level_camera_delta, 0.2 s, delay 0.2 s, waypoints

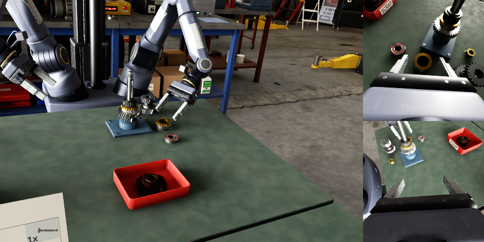R -377 395 980, 76 64 7, 9 0 -100, 105. L -3 503 1123, -54 64 -54, -71 -1 70, 81. Base. Camera 1362, 4 43 90, 100 -10 0

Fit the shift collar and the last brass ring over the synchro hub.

R500500500501501500500 L500503500500500499500 B500500500
